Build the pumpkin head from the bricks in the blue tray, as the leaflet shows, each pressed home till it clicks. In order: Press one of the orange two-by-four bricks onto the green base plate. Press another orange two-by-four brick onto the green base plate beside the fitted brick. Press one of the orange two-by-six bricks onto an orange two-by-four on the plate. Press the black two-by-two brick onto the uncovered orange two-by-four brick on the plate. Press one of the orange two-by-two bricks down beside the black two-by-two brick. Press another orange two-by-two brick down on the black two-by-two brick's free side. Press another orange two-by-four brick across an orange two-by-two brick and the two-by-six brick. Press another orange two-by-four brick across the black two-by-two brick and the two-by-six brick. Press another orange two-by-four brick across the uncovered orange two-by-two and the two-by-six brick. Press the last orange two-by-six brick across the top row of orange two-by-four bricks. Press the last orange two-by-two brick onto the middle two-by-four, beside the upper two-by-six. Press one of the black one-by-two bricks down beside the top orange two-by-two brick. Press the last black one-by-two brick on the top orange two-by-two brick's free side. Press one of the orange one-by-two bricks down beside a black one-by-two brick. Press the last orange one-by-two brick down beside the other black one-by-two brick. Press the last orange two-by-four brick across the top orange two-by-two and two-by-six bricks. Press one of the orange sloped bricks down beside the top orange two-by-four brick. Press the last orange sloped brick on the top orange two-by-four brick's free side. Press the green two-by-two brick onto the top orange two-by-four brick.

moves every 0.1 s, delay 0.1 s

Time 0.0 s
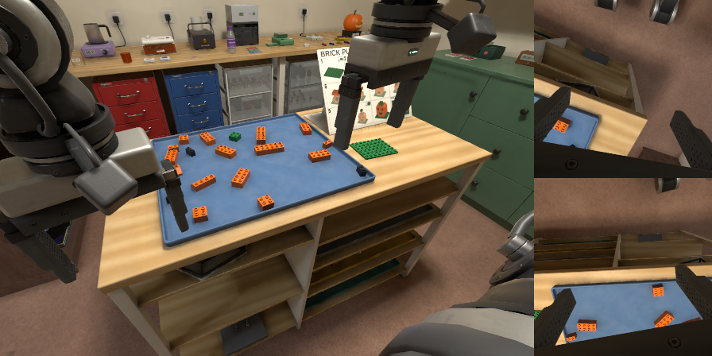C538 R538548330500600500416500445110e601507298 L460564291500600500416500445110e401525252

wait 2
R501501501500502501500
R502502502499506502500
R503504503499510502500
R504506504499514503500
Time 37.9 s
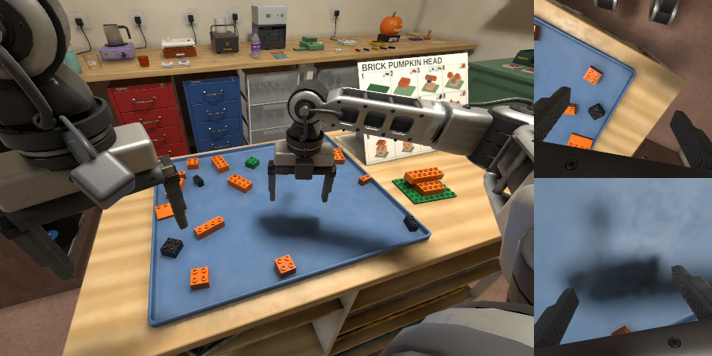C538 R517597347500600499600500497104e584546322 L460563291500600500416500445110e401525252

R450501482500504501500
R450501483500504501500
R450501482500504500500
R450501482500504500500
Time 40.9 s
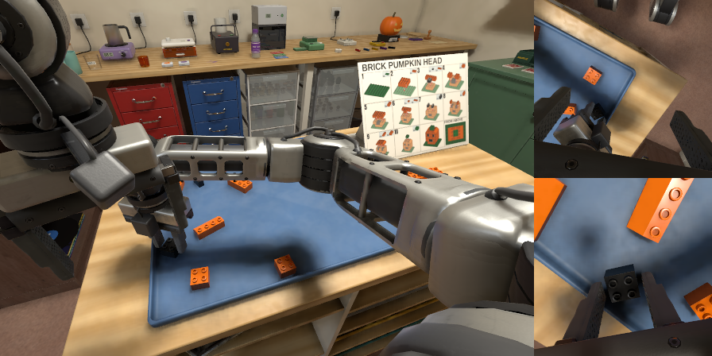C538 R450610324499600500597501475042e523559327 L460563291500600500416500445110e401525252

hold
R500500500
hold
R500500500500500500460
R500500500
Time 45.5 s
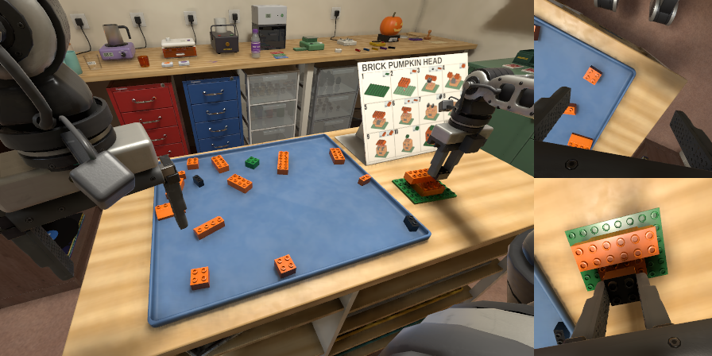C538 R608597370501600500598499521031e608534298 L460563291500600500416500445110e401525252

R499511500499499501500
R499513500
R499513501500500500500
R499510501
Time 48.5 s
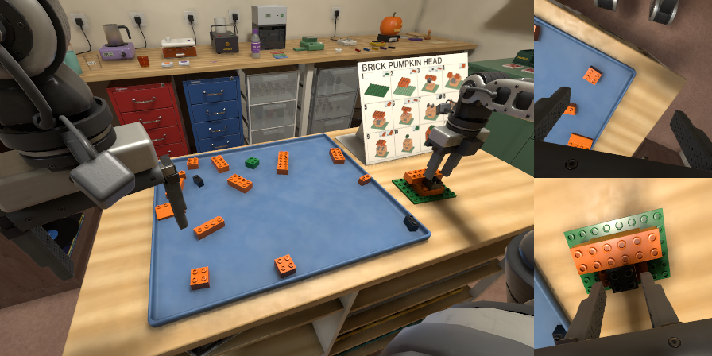C538 R607599370500600500598500522040e607534299 L460563291500600500416500445110e401525252

hold
hold
R500505500501500500461
R500510500
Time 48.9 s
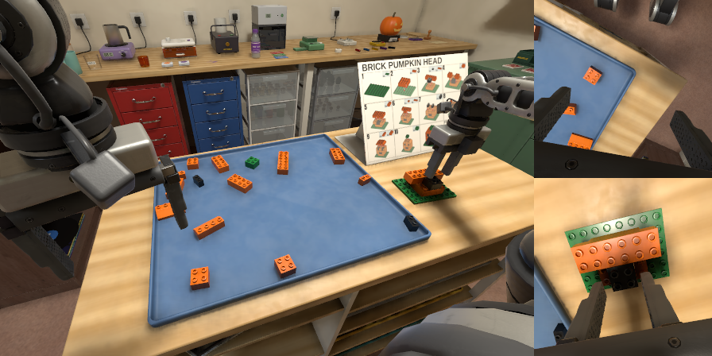C538 R607599370500600500598500522040e607534299 L460563291500600500416500445110e401525252

R500512499
R499513499
R499511499
R499514498
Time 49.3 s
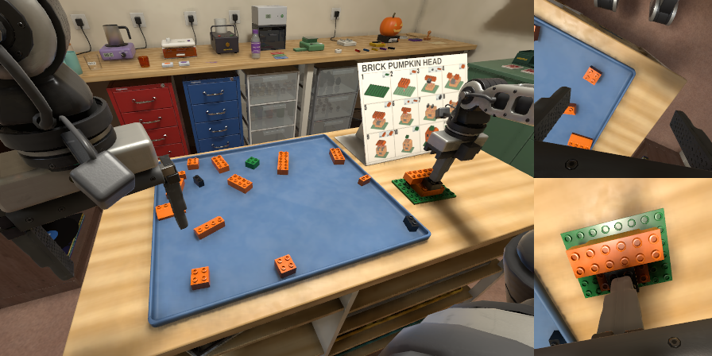C538 R608602371500600502598500522000e608534299 L460563291500600500416500445110e402525253

hold
R499513498
R499506500
R499499501
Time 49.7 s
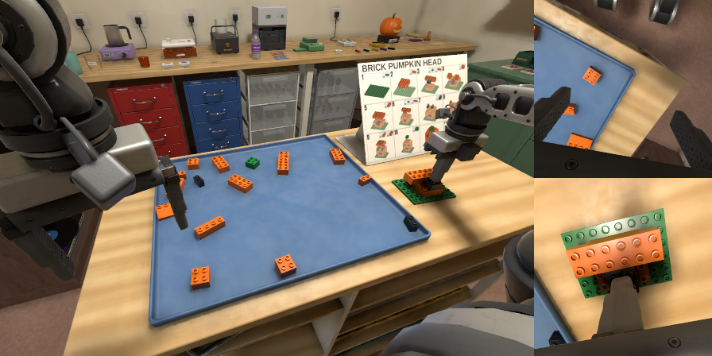C538 R608602371500600502598500522000e608534299 L460563291500600500416500445110e402525253

R499497501
hold
hold
hold
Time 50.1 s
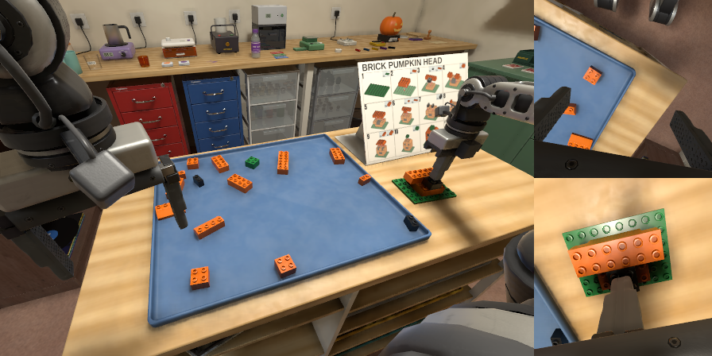C538 R607601370500600500598500522000e607534299 L460563291500600500416500445110e401525252

R496494498500499500537
R490488494
R477487487500499500500
R465491479500498500500
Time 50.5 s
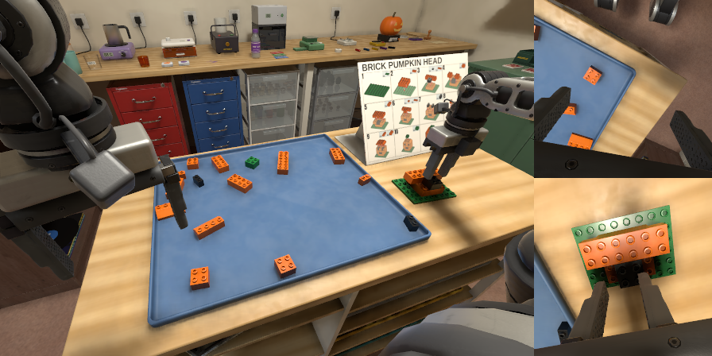C538 R604598369500600501597500523037e608533298 L460563291500600500416500445110e401525252

R458496475500498500500e508495485
R455500474499498500500
R454501474499498501500
R454502473499498500500
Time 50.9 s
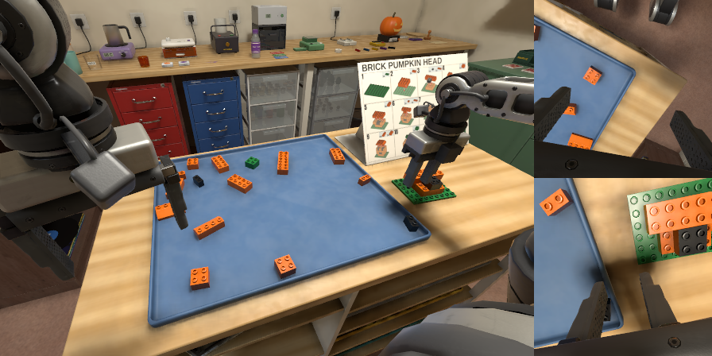C538 R585596358500600500596499526037e611530292 L460563291500600500416500445110e401525252

R454501473500497500500
R454501473500497501500
R455502474499498501500
R454502474499498500500
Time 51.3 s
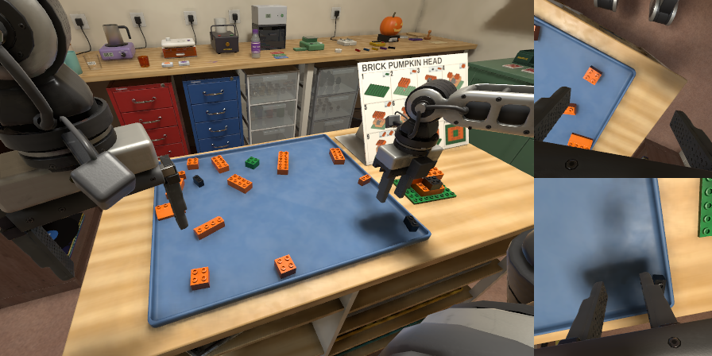C538 R565597346500600501595500530037e611529291 L460563291500600500416500445110e401525252

R454502474500497500500
R455501474500497501500
R455501474499498501500
R455502473499498500500
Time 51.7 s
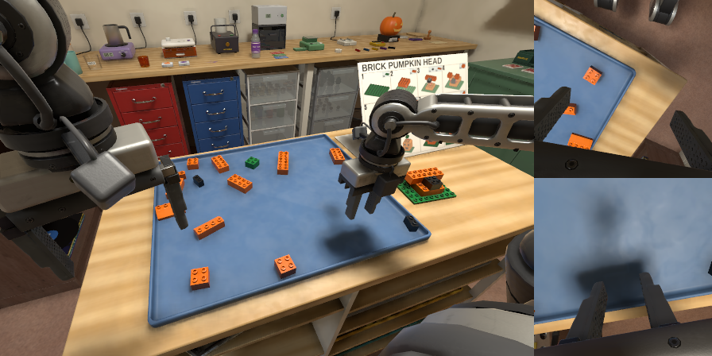C538 R545597335500600500594500534037e608533298 L460563291500600500416500445110e401525252

R454502474500497500500
R454501474
R454501474500498501500e467519532
R456503474500497500500e462517532
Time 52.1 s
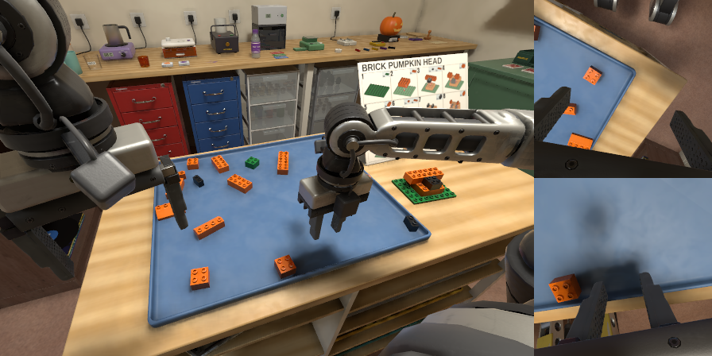C538 R525598323500600500593500537037e598542311 L460563291500600500416500445110e401525252

R461506477
R468508481499499500500
R480511489499499501500
R492512496
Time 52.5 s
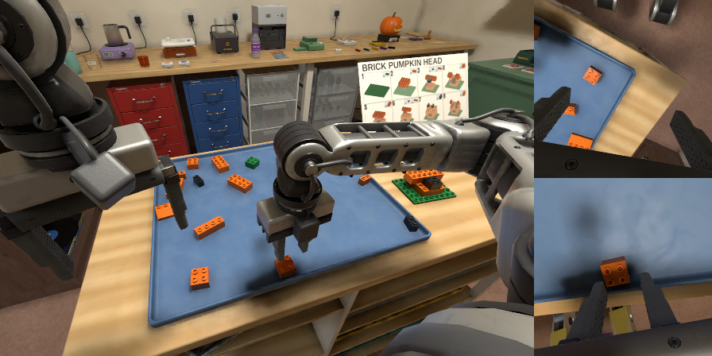C538 R510600314501600500592499539037e582549323 L460563291500600500416500445110e401525252

R499508499
hold
hold
hold
R499503501
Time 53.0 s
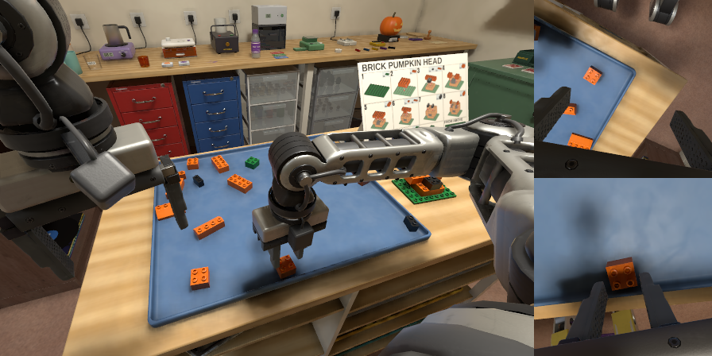C538 R508604313500600500592500540037e580551323 L460563291500600500416500445110e401525252

R499507501500501500500
R499509501
R500508501
R500505500
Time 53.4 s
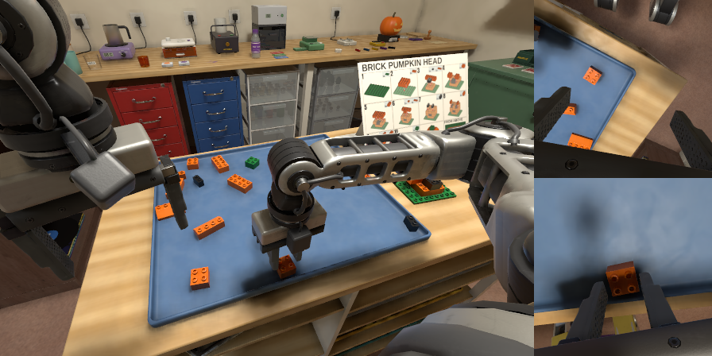C538 R508606314500600500592500539037e580552323 L460563291500600500416500445110e401525252

hold
hold
hold
R500500500501500500463
hold
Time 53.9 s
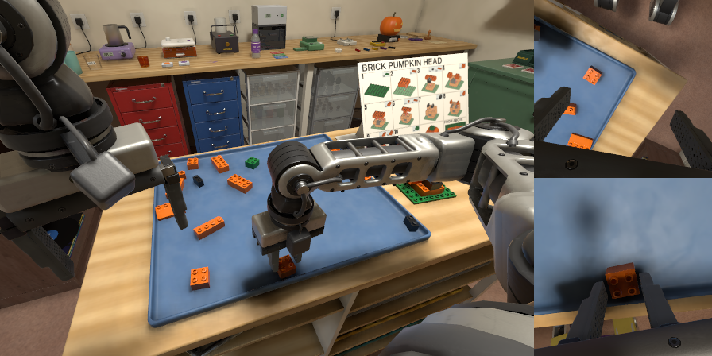C538 R508607314500600500592500539034e580553323 L460563291500600500416500445110e401525252

R500500500500500500500
hold
R500495500
R500486500
R505480503
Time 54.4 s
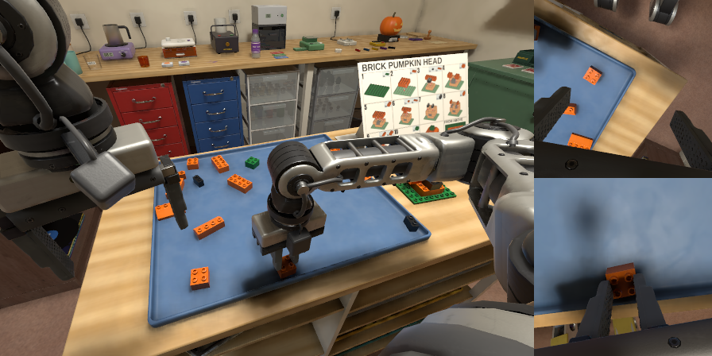C538 R508606314500600500592500539025e580552323 L460563291500600500416500445110e401525252

R514480507500501500500
R526484514
R538488521500502500500
R545492524
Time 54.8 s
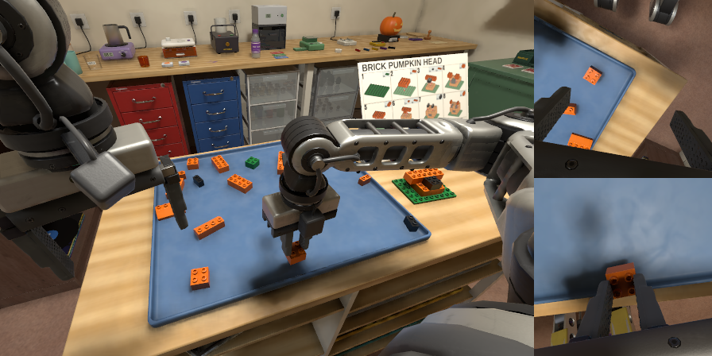C538 R514598317500600500592500538025e586547320 L460563291500600500416500445110e401525252

R548495525500502499500
R548497526500503499500
R548497526500503500500
R548496526500502500500
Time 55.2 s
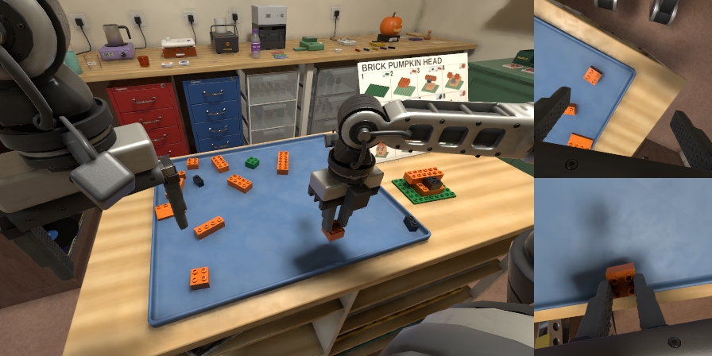C538 R535596328500600500594500535025e603537305 L460563291500600500416500445110e401525252

R548496526500502500500
R547496526500502499500
R548496526500502499500e509494482
R548497526500502500500
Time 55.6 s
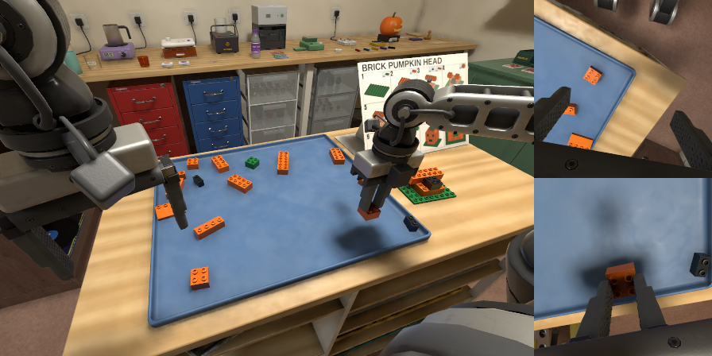C538 R556594339500600500595500531025e610530293 L460563291500600500416500445110e401525252

R548497526501503500500
R548497525
R547496526500502499500
R547496526500502499500
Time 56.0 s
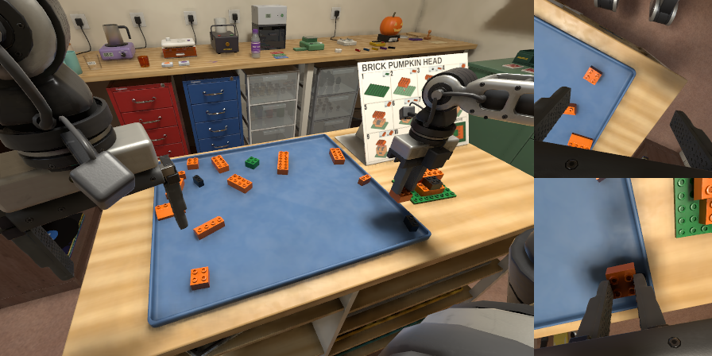C538 R577592351500600500596500528025e613528288 L460563291500600500416500445110e401525252

R547497526501502500500
R548497526501502500500
R548497526500503499500
R544499525
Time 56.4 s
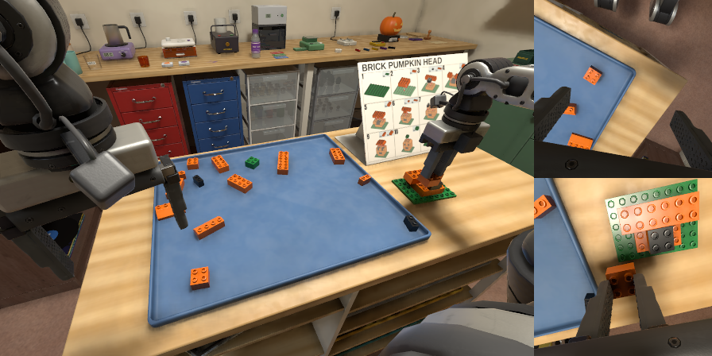C538 R598591362499600500597501525025e611529291 L460563291500600500416500445110e401525252

R539503522501502499500
R528507516
R513511508
R503510503
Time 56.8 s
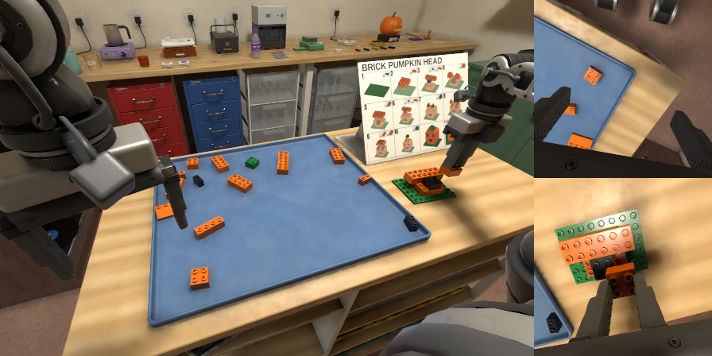C538 R615592371500600500598500521025e607533299 L460563291500600500416500445110e401525252

hold
R500501500
hold
hold
R498505501499500500500
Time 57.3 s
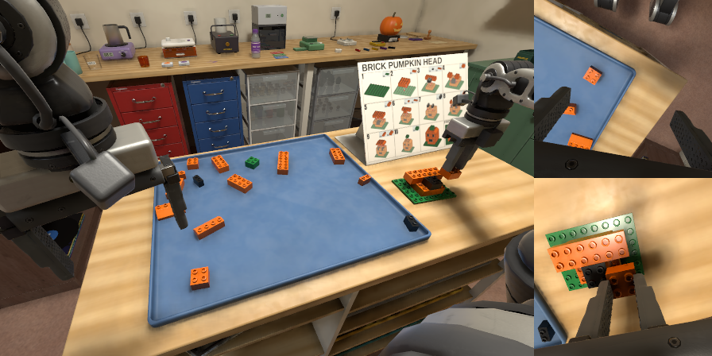C538 R616594372500600501598499522025e607534300 L460563291500600500416500445110e401525252

R497510502498500501500
R498513502
R499513501499499500500
R499510500
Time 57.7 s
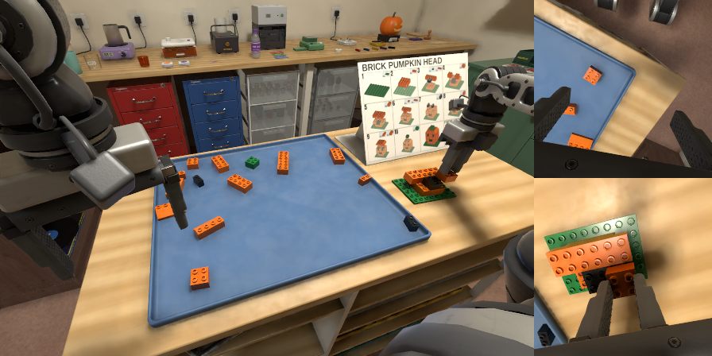C538 R615598372499600499598501522025e606535302 L460563291500600500416500445110e401525252

R499507501
R499504500
R499503500
R500503500
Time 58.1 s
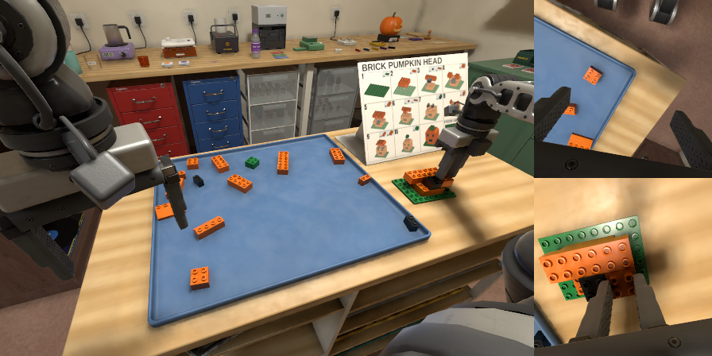C538 R615601372500600498597500522025e605536302 L460563291500600500416500445110e401525252

R500503500
R500502500
R500501500
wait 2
R500501500500500500510
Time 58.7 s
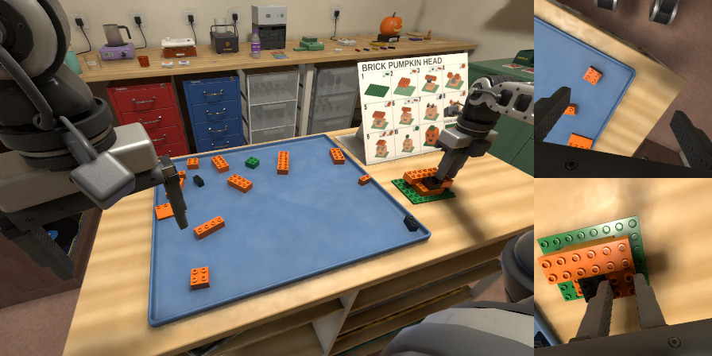C538 R615602372500600499597501522025e605536302 L460563291500600500416500445110e401525252

R500501500500500500506
hold
hold
R501498500
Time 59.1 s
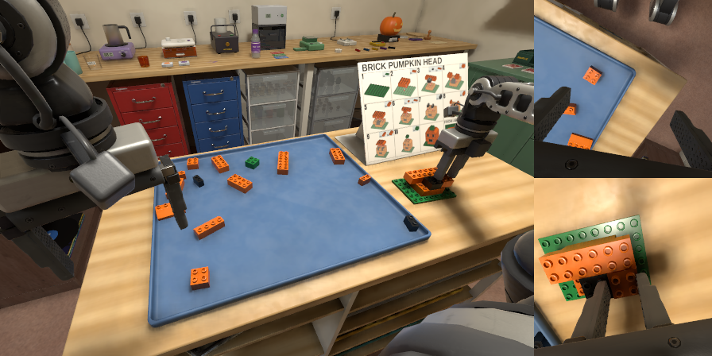C538 R615602372500600499597501522031e605536302 L460563291500600500416500445110e401525252

R501493500
R504491501
R509495501
R509501501
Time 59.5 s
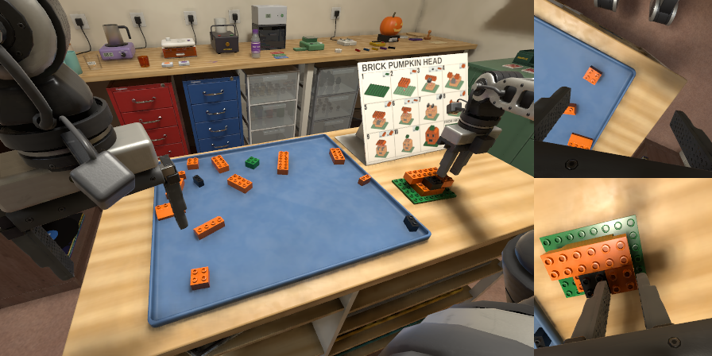C538 R616599372500600499598501522031e605536302 L460563291500600500416500445110e401525252

R504505501
R501508500
R500509500
R500508499
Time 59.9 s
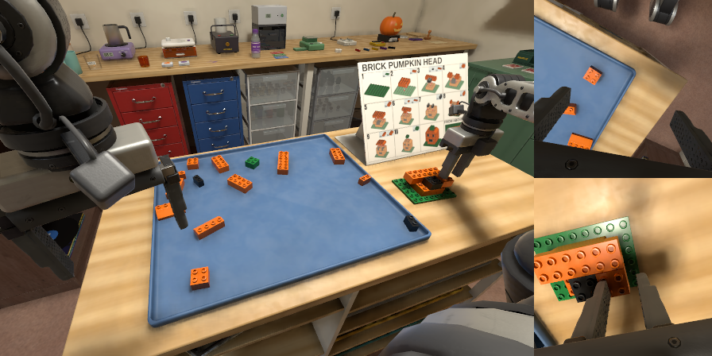C538 R618601373500600499597501522031e605537303 L460563291500600500416500445110e401525252

R500508499
R500509499
hold
R500506499
R500501500
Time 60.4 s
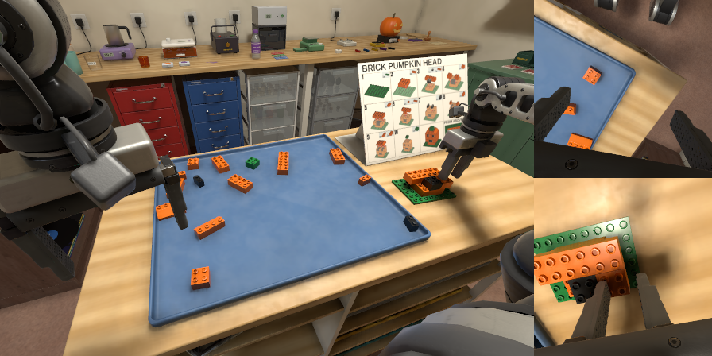C538 R618602373499600500598501522030e605537303 L460563291500600500416500445110e402525253

R500498500
hold
R501498500
hold
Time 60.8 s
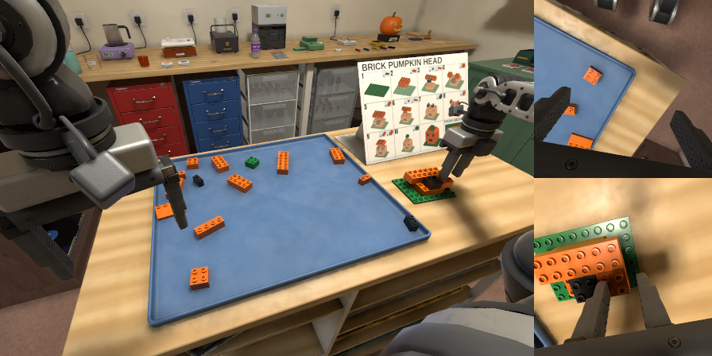C538 R618601373500600499597501522031e605537303 L460563291500600500416500445110e401525252

hold
R498492501500502500507
R496485502500505500500
R492485504500512500500
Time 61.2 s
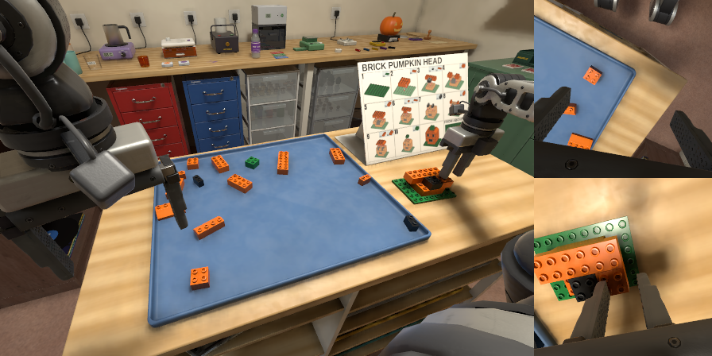C538 R618600373500600498598501521038e605536303 L460563291500600500416500445110e401525252

R488489507500519500500
R484493509500525500500
R482496510500528500500
R480497511500529500500
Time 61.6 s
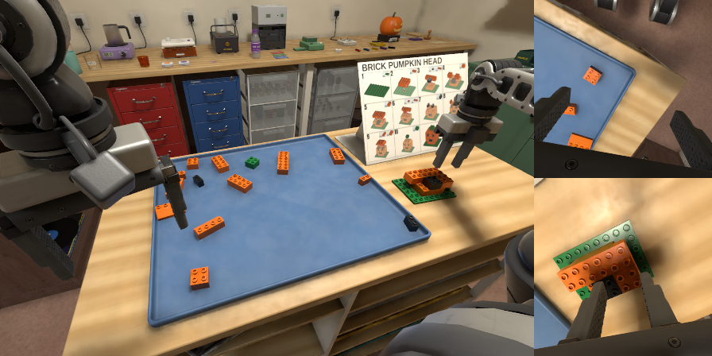C538 R613595375499600499600501494038e604537305 L460563291500600500416500445110e401525252

R481497511500530500500
R481497511500530500500
R481497511500530499500
R481497510500530499500e493500510
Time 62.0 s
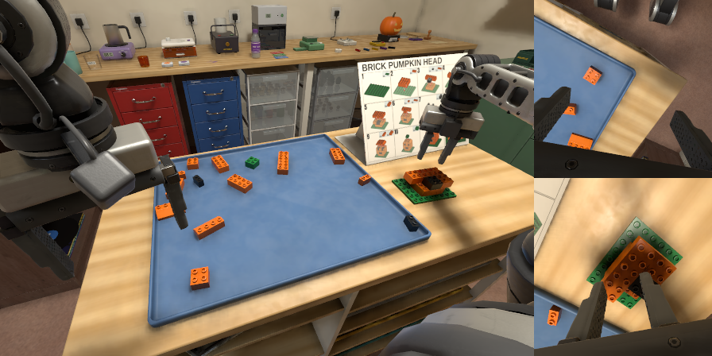C538 R605593380499600499588501452038e600539309 L460563291500600500416500445110e401525252

R481497510500530500500
R481497511501530500500
R481498511500530500500
R480497511500530500500
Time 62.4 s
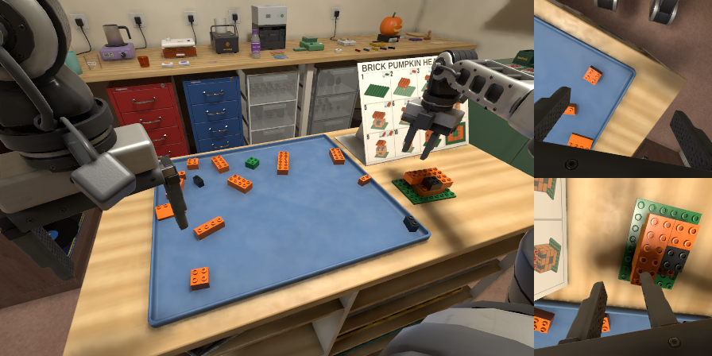C538 R596592385500600500557500418038e596540313 L460563291500600500416500445110e401525252

R481496510500530500500
R481497510500530500500
R481497511500530500500
R481497511500530500500
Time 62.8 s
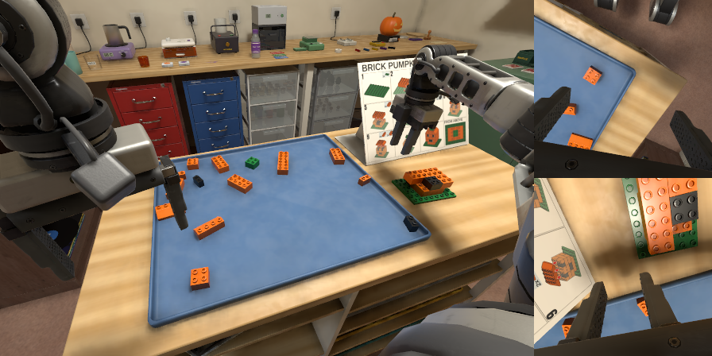C538 R588591390499600500515500401038e591541318 L460563291500600500416500445110e401525252

R481497510500530500500
R482497510500529500500
R483497510500527500500
R487498508500521499500
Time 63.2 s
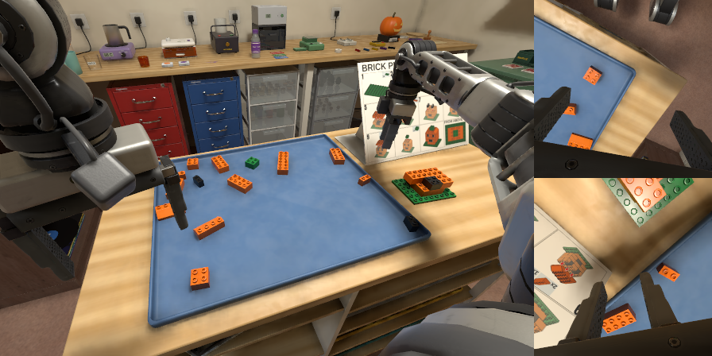C538 R580589394500600500476500403038e584541322 L460563291500600500416500445110e401525252

R491499505500514500500
R496499502500507500500
hold
hold
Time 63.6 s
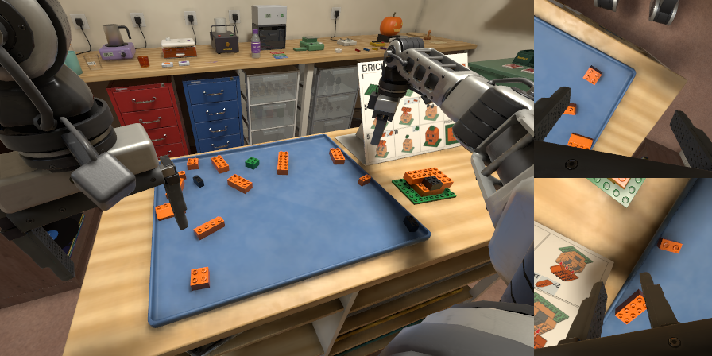C538 R575589397500600500450500413038e580541325 L460563291500600500416500445110e401525252

hold
B500500503
B500500511
B500500524
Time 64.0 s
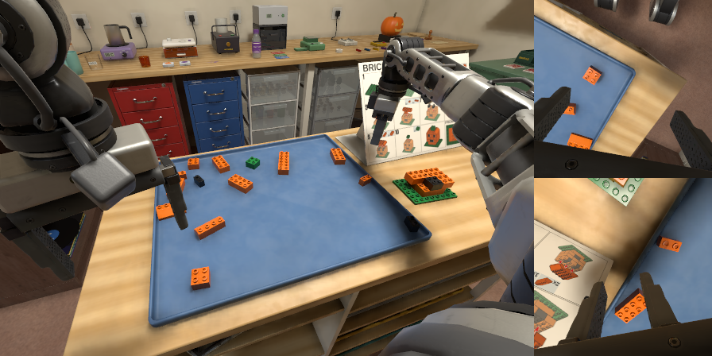C538 R575588397500600500450500414038e580541325 L460563291500600500416500445110e401525253

R498500500 B500500537
L499500500 B500500547
R498500500 B500500556
B500500565
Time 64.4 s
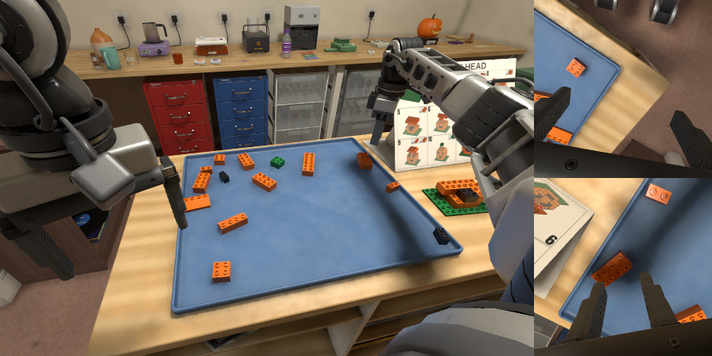C538 R575589397500600500450500414038e579541325 L460563291500600500416500445110e401525252

R499500501 L499500499 B500500571
B500500574
B500500576
B500500575
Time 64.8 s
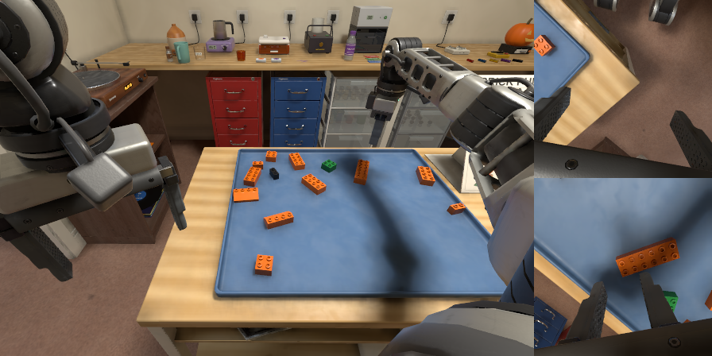C538 R574589397500600500450500413038e579541325 L460563291500600500416500445110e401525252

B500500572
B500500567
B500500561
B500500552
